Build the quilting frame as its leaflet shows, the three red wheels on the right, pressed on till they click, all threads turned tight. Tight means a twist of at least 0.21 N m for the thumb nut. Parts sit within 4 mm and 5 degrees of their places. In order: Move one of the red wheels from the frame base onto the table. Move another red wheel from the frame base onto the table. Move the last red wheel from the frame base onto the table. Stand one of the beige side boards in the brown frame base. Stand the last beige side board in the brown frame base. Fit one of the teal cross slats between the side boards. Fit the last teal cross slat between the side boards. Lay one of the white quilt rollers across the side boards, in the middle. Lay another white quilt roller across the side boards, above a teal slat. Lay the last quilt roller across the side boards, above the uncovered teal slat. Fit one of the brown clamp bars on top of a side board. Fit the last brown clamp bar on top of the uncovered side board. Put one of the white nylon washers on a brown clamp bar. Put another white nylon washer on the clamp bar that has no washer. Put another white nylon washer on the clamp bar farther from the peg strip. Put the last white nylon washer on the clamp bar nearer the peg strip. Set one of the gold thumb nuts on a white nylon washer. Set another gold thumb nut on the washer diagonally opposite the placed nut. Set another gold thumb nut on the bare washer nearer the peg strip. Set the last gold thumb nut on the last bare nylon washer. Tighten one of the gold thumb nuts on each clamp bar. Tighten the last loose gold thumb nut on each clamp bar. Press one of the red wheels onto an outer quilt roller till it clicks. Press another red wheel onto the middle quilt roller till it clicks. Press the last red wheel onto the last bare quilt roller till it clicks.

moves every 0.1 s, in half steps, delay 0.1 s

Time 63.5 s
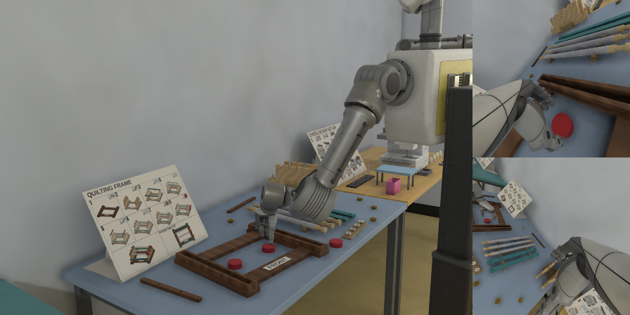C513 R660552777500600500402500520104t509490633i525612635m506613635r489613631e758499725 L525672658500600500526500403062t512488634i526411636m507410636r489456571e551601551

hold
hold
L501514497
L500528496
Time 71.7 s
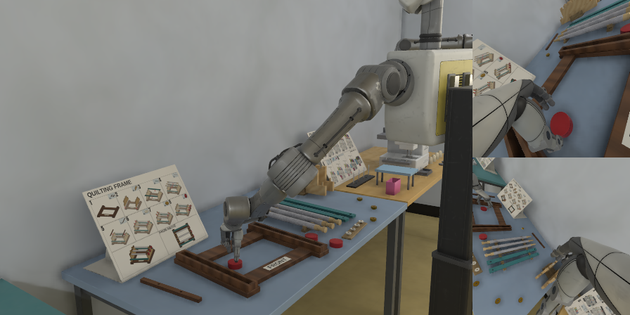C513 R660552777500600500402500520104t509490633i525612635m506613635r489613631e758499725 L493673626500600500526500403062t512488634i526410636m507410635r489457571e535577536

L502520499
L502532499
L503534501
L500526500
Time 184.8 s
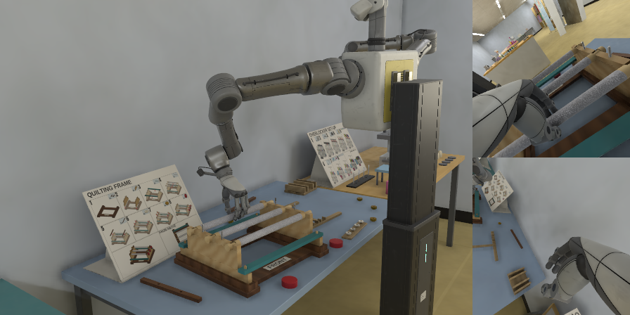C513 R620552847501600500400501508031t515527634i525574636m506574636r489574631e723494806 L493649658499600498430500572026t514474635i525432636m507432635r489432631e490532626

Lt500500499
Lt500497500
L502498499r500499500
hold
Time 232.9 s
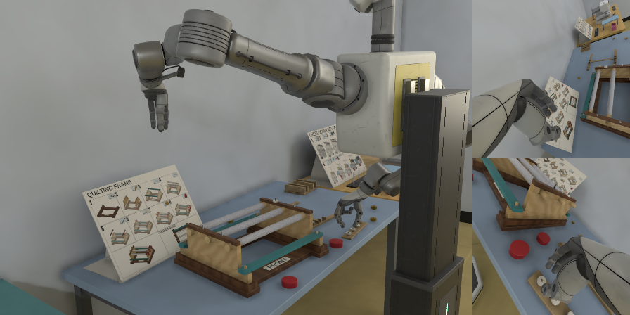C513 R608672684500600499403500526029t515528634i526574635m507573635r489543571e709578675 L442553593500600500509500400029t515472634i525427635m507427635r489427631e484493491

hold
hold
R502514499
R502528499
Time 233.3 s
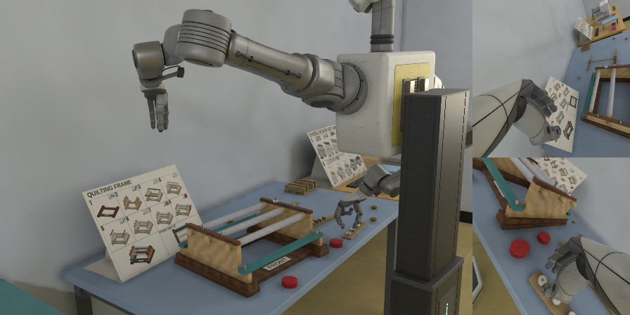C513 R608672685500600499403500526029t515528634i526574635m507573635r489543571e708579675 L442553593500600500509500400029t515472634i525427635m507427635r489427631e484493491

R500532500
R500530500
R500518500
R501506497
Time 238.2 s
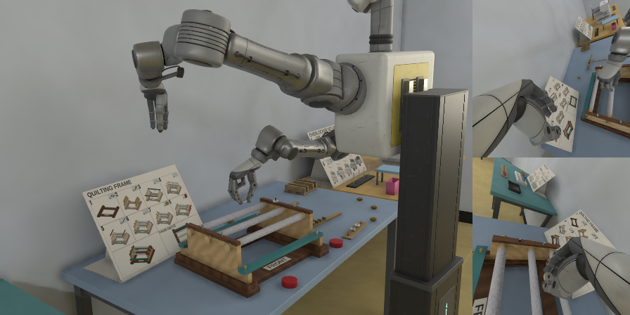C513 R501625629500600501401500484013t516534634i526563636m507562635r489547560e596590687 L442553592500600500509500400029t515472634i525427635m507427635r489427631e485493491

R443508409499488503500t501512497e427490435
R445516410499490503500t501512497
R454528421499494503500t501512497i499494498
R468540438t501513497e461494447
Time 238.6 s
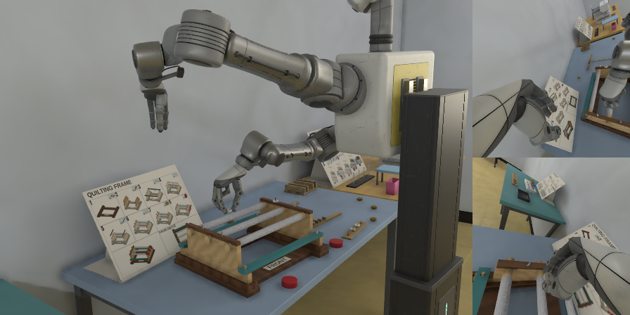C513 R488627610500600500403500475013t516534634i526562636m507562635r489547560e581588673 L442553592500600500509500400029t515472634i525427635m507427635r489427631e485493491

R483544464t501513496e474486478
R497542488t501512496i498494498e485484500
R503526503t501512496
R504508505t501512497
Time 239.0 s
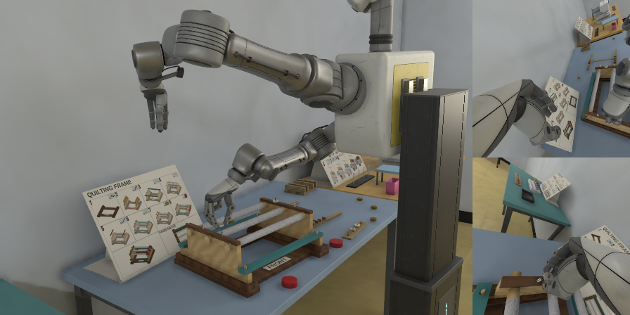C513 R483636601500600501403500474012t516534634i527563636m507562635r489547560e575586667 L442553592500600500509500400029t515472634i525427635m507427635r489427631e485493491

Rt501512497
Rt501512497
R504500498t501512496
R505502491500498500500t501512496e490494498
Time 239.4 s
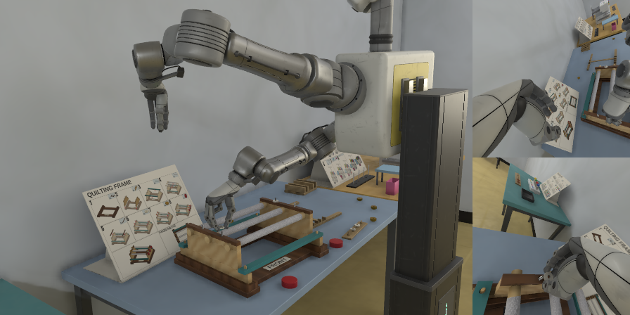C513 R483637602499600500403499475013t516534634i526563636m507562635r489547560e575586668 L442553592500600500509500400029t515472634i525427635m507427635r489427631e485493491

R507506486t501512497e486488497
R507506491t501512497e485486500
R505506496t501512497e488486503
R503506501500500500500t501512496
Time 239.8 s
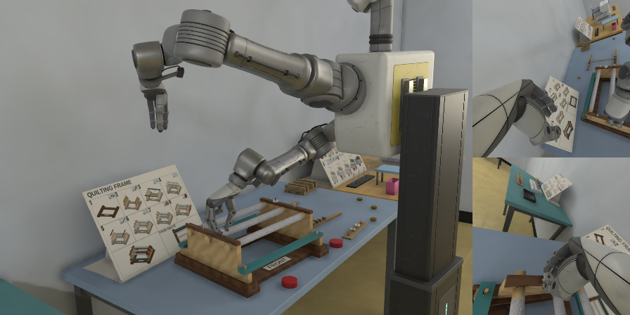C513 R484638600500600500404500474013t516534634i526563636m507562635r489547560e574584668 L442553592500600500509500400029t515472634i525427635m507427635r489427631e485493491

R503508501t501512496
Rt501512497
Rt501512497
Rt501512497
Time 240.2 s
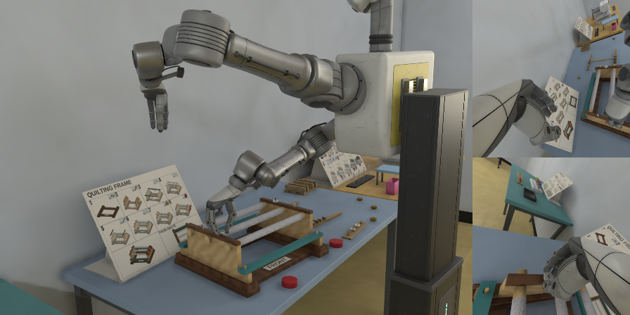C513 R484640600500600500404500474013t516534634i526563636m507562635r489547560e573584668 L442553592500600500509500400029t515472634i525427635m507427635r489427631e485493491

Rt501512497
R504500500t501512497
R504504500t501512496e493494499
R502508499t501512496e491490499
R502506499t501512496e491492499
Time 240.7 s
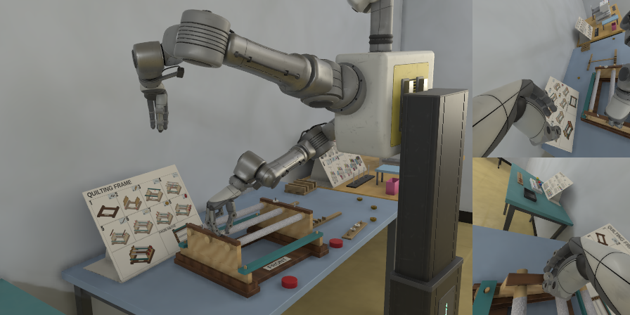C513 R484641600500600500404500474013t516534634i526563636m507562635r489547560e573583668 L442553592500600500509500400029t515472634i525427635m507427635r489427631e485493491

Rt501512497
R504500500t501512497
Rt501512497
Rt501509498i499495499m500497499
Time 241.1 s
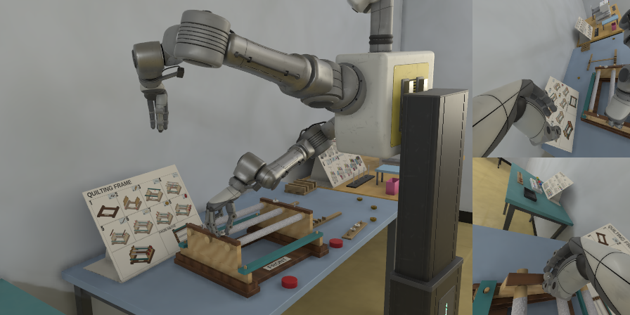C513 R484641600500600500404500474013t516534634i526563636m507562635r489547560e572582669 L442553592500600500509500400029t515472634i525427635m507427635r489427631e485493491

Rt500503499i500498499m500499499
Rt500499500i500501500m500501500
hold
Ri500501500m500501500
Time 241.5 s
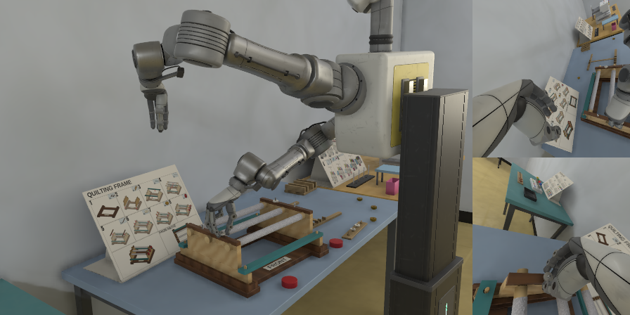C513 R484641600500600500404500474015t516532634i527563636m507563634r489547560e572582669 L442553592500600500509500400029t515472634i525427635m507427635r489427631e485493491

Rt500500499i500501500m500502501
Rt500498500i500503500m500504501
Rt499493500i499509500m500511501r500499503
Rm500513501r500497506
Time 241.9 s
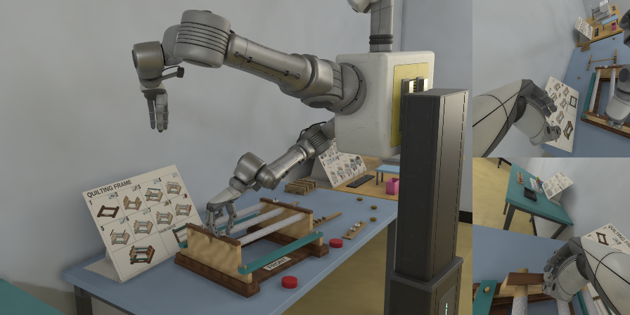C513 R484641600500600500404500474017t515531634i526565636m507563634r489547560e572582669 L442553592500600500509500400029t515472634i525427635m507427635r489427631e485493491

Rt499497500m500513501r500497507
R502488499t500501500m500509501r500498507
R502470499t500503500m500503500
R508452510m500497500r500500503
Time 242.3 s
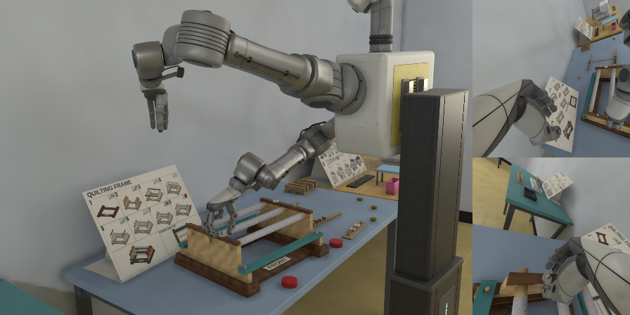C513 R484641600500600500404500474034t515526634i526573636m507578635r489543568e572582669 L442553592500600500509500400029t515472634i525427635m507427635r489427631e485493491

R517440525m500495500
R530440550
R544450575
R555462592e547474587
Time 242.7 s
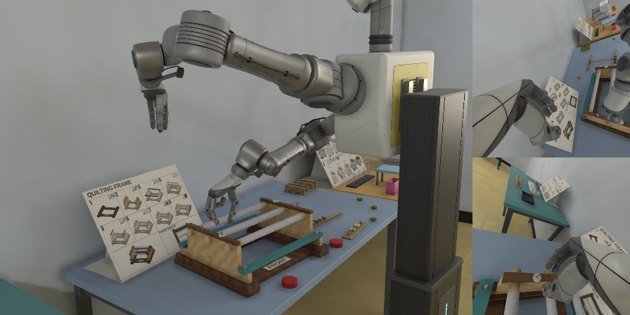C513 R487630605499600500404499474030t515528634i526573636m507574635r489543571e573578676 L442553592500600500509500400029t515472634i525427635m507427635r489427631e485493491

R560472597e556474587
R562482598e564476582
R565488594e573478576
R568492595
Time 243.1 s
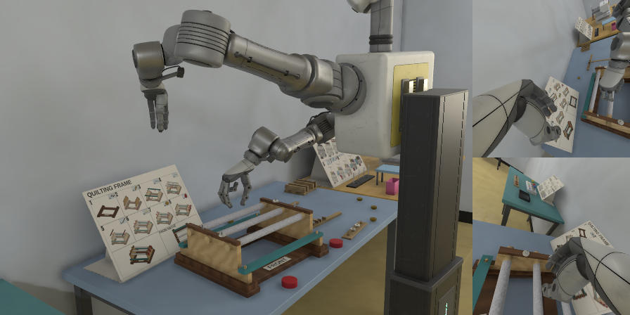C513 R498624624499600500404499474029t515528634i526573636m507574635r489543571e586574695 L442553593500600500509500400029t515472634i525427635m507427635r489427631e485493491

R569496593
R573500591
R577504591
R578508589e593468552
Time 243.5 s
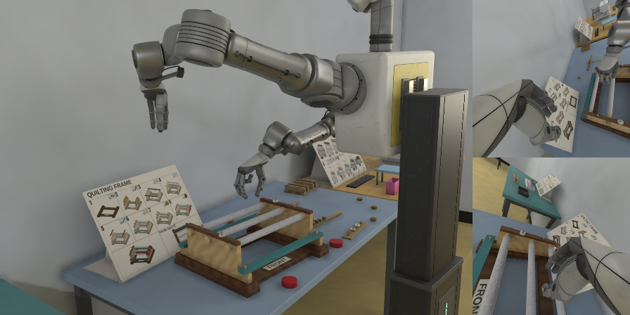C513 R512623644499600500404499474029t515528634i526573636m507574635r489543571e604570709 L442553592500600500509500400029t515472634i525427635m507427635r489427631e485493491

R578510584
R581514579
R585518575
R588522572
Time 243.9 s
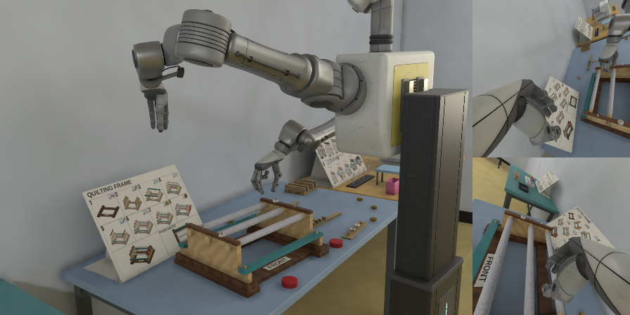C513 R528625662499600500404499474029t515528634i526573636m507574635r489543571e625565718 L442553593500600500509500400029t515472634i525427635m507427635r489427631e485493491

R591524568
R595528562
R595532558e594468502
R598536553e588466498
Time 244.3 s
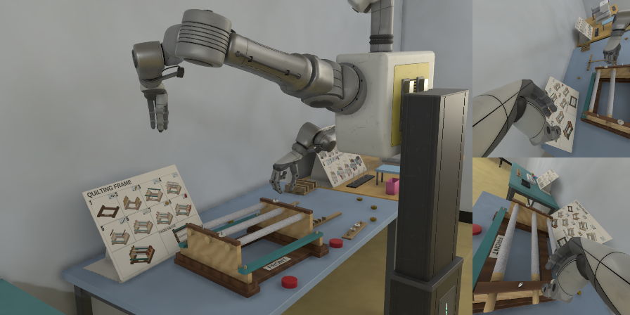C513 R546630676499600500404499474029t515528634i526573636m507574635r489543571e648559721 L442553592500600500509500400029t515472634i525427635m507427635r489427631e485493491

R600540547
R599542541
R601544534
R602546531
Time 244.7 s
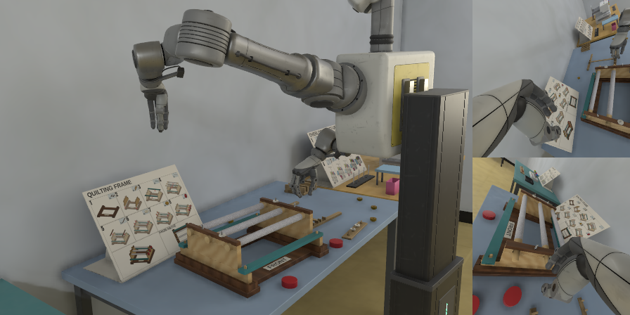C513 R566639686499600500404499474029t515528634i526573636m507574635r489543571e667553719 L442553593500600500509500400029t515472634i525427635m507427635r489427631e485493491

R602548527
R600550521
R600554517
R600556512
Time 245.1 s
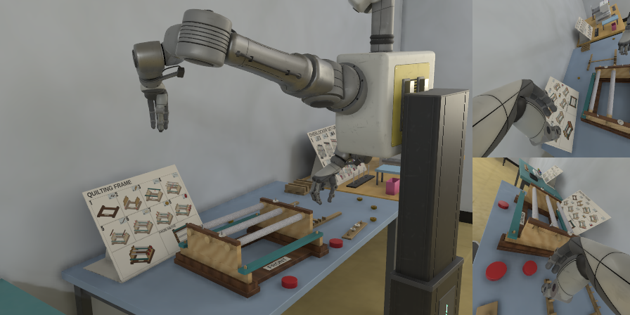C513 R587649692499600500404500474029t515528634i526573636m507574635r489543571e683550714 L442553593500600500509500400029t515472634i525427635m507427635r489427631e485493491

R600558511
R594560507
R581562503
R558558500
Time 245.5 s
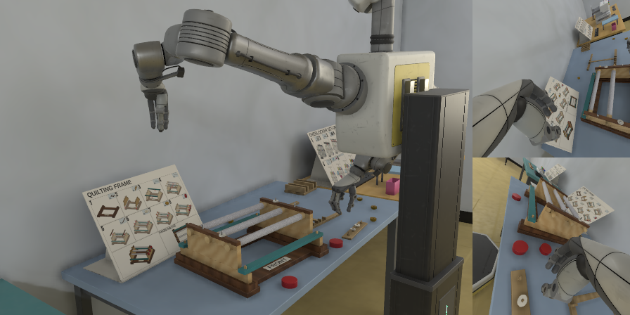C513 R607661695500600500404500474029t515528634i526573636m507573635r489543571e694551707 L442553593500600500509500400029t515472634i525427635m507427635r489427631e485493491

R529552501
R509536501
R500516500
R501502497
